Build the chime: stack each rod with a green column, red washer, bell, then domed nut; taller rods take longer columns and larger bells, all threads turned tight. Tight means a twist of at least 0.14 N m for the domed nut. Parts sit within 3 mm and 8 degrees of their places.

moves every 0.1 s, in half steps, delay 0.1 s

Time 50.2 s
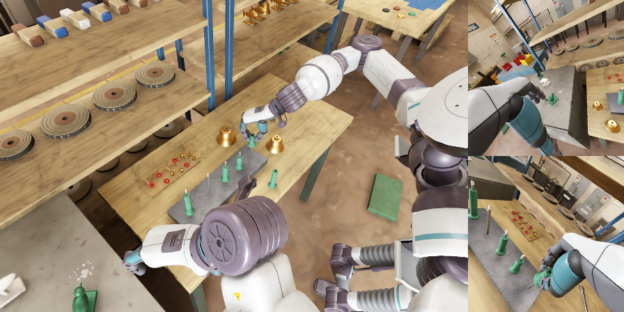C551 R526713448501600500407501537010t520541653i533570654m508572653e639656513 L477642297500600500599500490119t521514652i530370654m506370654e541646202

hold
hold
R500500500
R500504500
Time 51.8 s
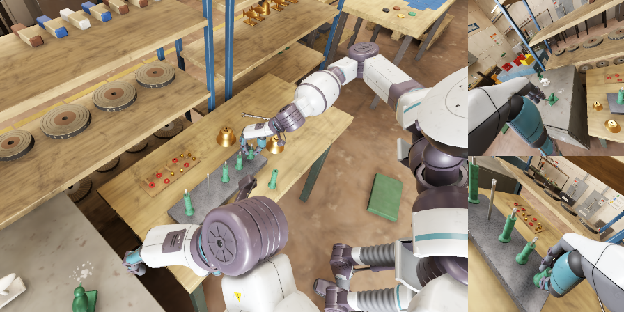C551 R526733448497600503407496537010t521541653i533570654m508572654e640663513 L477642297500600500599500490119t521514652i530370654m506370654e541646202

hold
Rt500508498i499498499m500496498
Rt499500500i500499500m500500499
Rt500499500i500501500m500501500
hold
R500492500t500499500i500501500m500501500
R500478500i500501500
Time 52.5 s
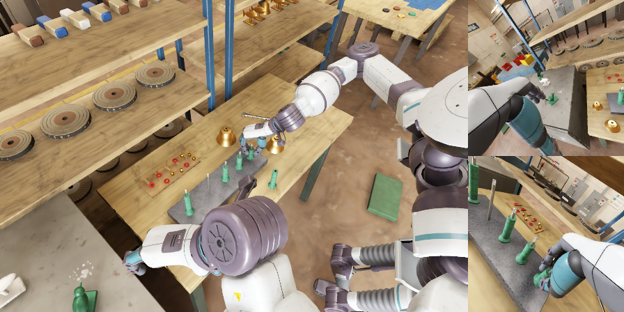C551 R526732448496600503407496537013t520539653i534572654m508573654e640663513 L477642297500600500599500490119t521514652i530370654m506370654e541646202

R500456498t500496500i500506500m500505500
R502436498t501491500i500512500m500511500
R506428491500494500500t501489500i500514500m500514500
R512432482500488498500t501493500
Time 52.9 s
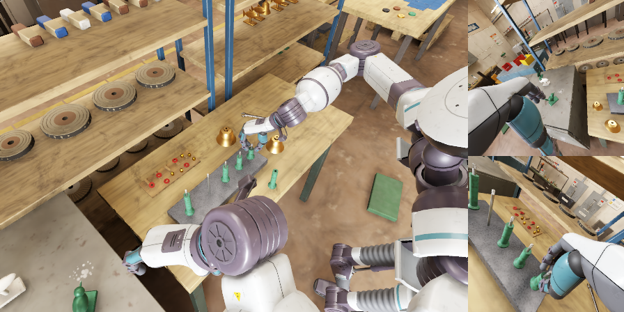C551 R526724448496600503407495537023t520535653i534578654m508579654e640660513 L477642297500600500599500490119t521514652i530370654m506370654e541646202

R520450474500480498500m500504500
R526472467498474498500i500502501m501501501
R530492458498468498500
R533502452498466498500
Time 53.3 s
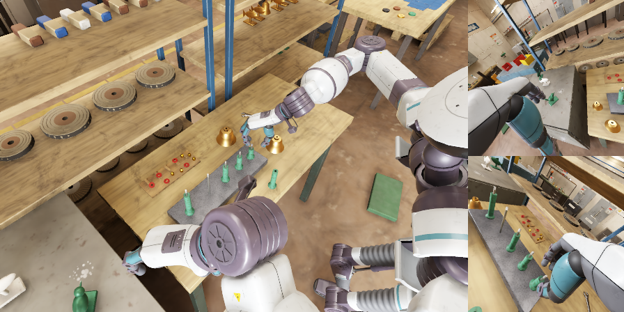C551 R530713443497600502403496524040t521528653i534588654m509588654e643656514 L477642297500600500599500490119t521514652i530370654m506370654e541646202

R536508449498464498500e518492502
R536508449498464498500
R534508448498462498500
R534510450499462496500
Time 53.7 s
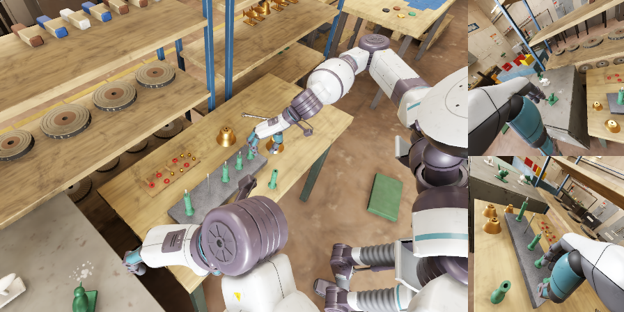C551 R537714432497600501400498498040t521528653i534588655m509589655e646655514 L477642297500600500599500490119t521514652i530370654m506370654e541646202

R533508452499464496500
R533508454498466498500
R528506459498472498500
R522506468498478498500
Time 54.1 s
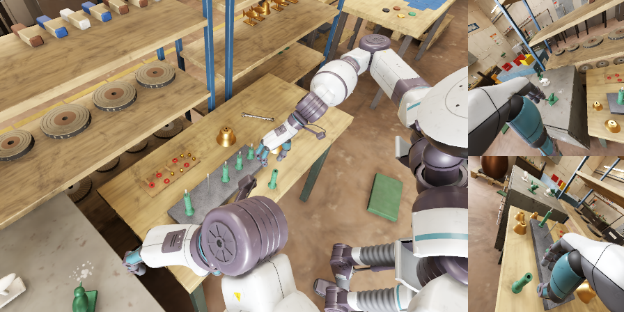C551 R544716422499600501404500472040t521528653i534588655m509589655e647656514 L477642297500600500599500490119t521514652i530370654m506370654e541646202

R515504479498484498500
R508502490
R503500495498496500500
hold
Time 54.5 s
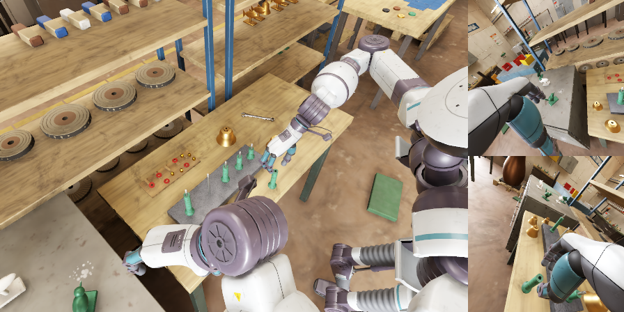C551 R548716417500600501408500461040t521528653i534588655m509589655e646656514 L477642297500600500599500490119t521514652i530370654m506370654e541646202

hold
hold
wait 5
R500502500
hold
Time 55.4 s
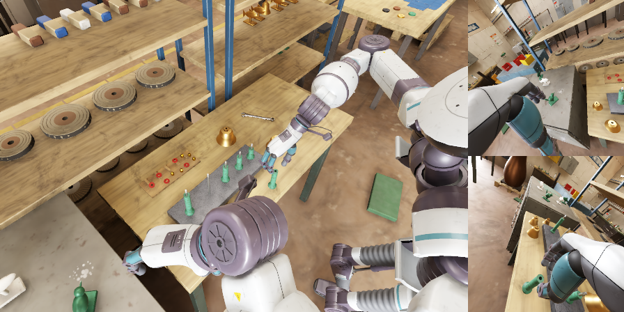C551 R548716416500600500408500460040t521528653i534588655m509589655e647656514 L477642297500600500599500490119t521514652i530370654m506370654e541646202

hold
hold
R500512500t500503501i500495500m500496500
R500524500t500505501i500494500m500494500
R498540500500500498500t500505500i500494500e492512498
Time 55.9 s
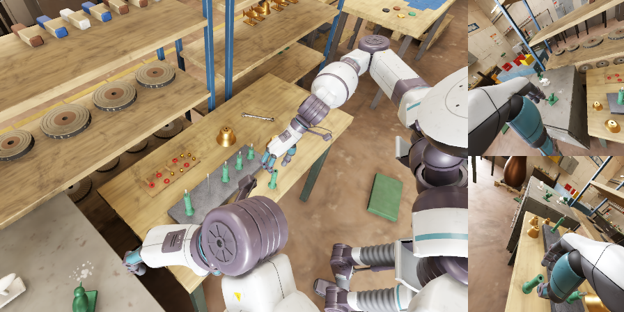C551 R548717416500600500408500460039t521528653i534587655m509588655e647656514 L477642297500600500599500490119t521514652i530370654m506370654e541646202

R498548500t500506500i500494500m500494500e492512498
R498542500t500506500i500494500m500494500
R500530500t500505500i500493500m500494500
R500514500t500505500i500493500m500494500
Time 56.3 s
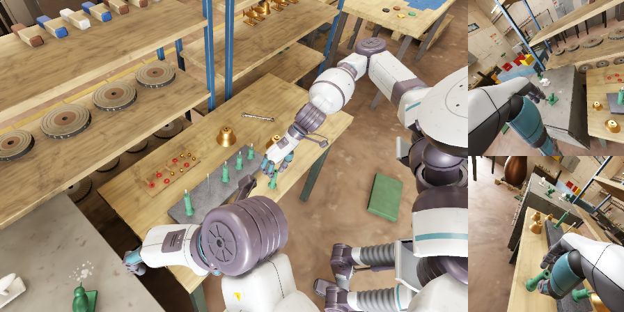C551 R547726416501600500408501460024t521535654i534579655m509580655e645659514 L477642297500600500599500490119t521514652i530370654m506370654e541646202

Rt500506500i500493500m500494500
Rt500506500i500493500m500494500
Rt500500499i500498499m500494499
Rt500506498i499496498m499498498
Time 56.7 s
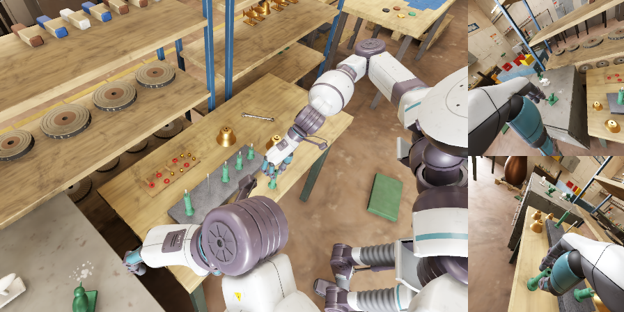C551 R548728416501600500408501460013t521539654i534572656m510574655e645660514 L478642297500600500599500490119t521514652i530370654m506370654e541646202

Rt501513496i498494497m499496497
Rt502519495i498492498m499494497
hold
Ri499492497
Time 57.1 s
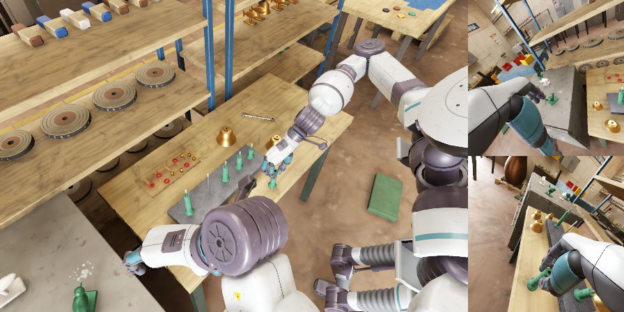C551 R547728416501600500408501460011t521541653i534571655m509573654e645660514 L477642297500600500599500490119t521514652i530370654m506370654e541646202

R500500500i498491497m500492497
R500498500t502517495
R500490500
R498476500m499492496
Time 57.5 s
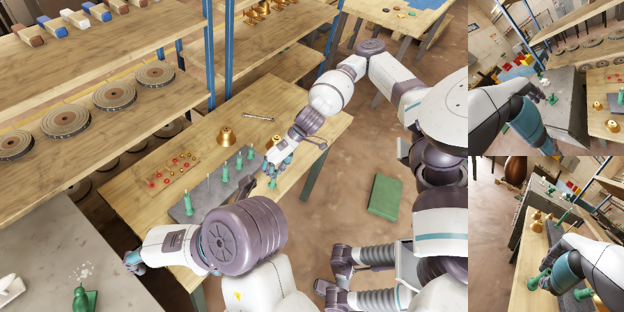C551 R548728416501600500408501460010t521541653i534571655m509573655e645660514 L477642297500600500599500490119t521514652i530370654m506370654e541646202

R490452498t502518494i498490496
R479430495
R458418488
R438416484e430470494
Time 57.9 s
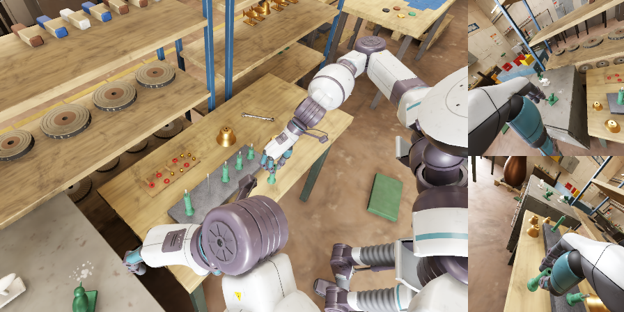C551 R544717416501600500408501460010t521542653i534570655m509572654e644657514 L478642297500600500599500490119t521514652i530370654m506370654e541646202

R422424480e412468488
R415430479
R411436476
R409440477
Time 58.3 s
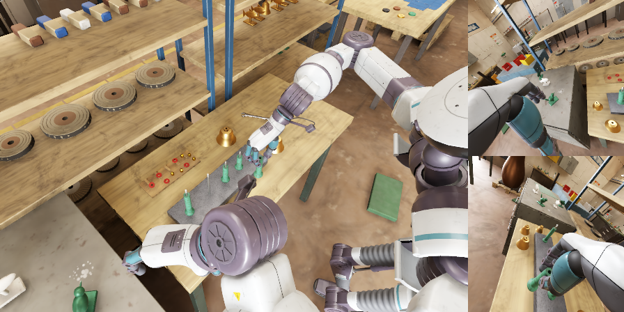C551 R528701412501600500408501460009t521542653i534571655m509572654e627651512 L477642297500600500599500490119t521514652i530370654m506370654e541646202

R407444477
R407448477e415476469
R405448475e416472465
R405448475e419474461
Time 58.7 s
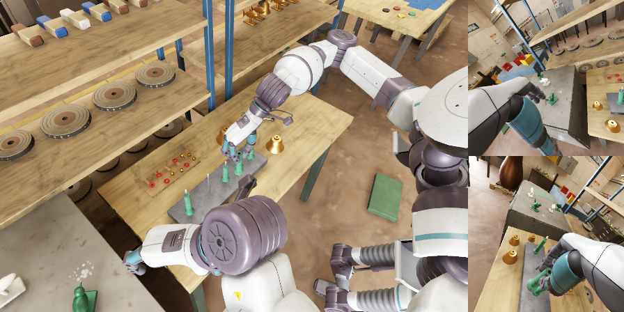C551 R508690407501600500408501460009t521542653i534571655m509572654e607647506 L477642297500600500599500490119t521514652i530370654m506370654e541646202

R407454477e425480461
R415462479e435482463
R430482482502502502500
R448500486
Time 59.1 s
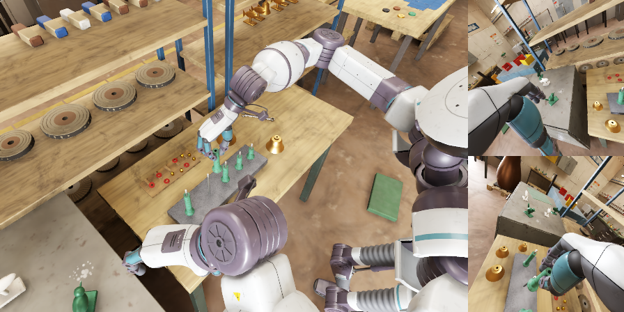C551 R489682402501600500408501460009t521542653i534571655m509572654e591642497 L477642297500600500599500490119t521514652i530370654m506370654e541646202

R471514493
R490516500
R500510502
Rt501517494
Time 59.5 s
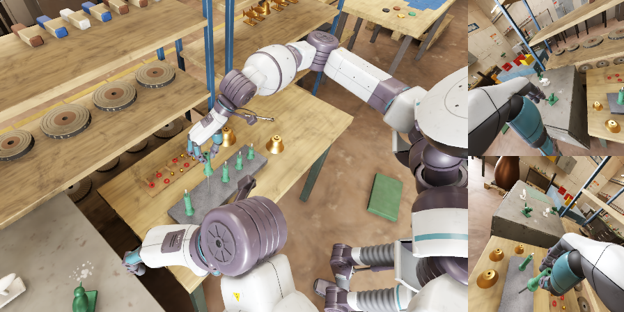C551 R483684401501600501408501461009t521542653i534571655m509572654e585643494 L477642297500600500599500490119t521514652i530370654m506370654e541646202

R500500500500500502500
hold
hold
hold
